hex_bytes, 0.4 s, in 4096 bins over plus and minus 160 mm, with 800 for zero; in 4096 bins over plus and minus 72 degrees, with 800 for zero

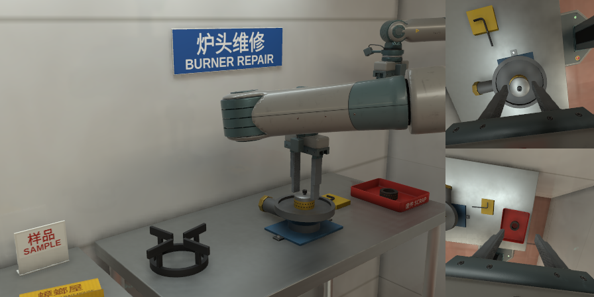R 543 272 1541, 0 100 0, 79 0 61, 84. L 224 444 1253, 0 100 0, 56 0 -83, 66. Base. Camera 559, 0 24 97, 100 2 0

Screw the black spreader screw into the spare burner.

80080080080080080058E8047FF7D78008008007CC800800800
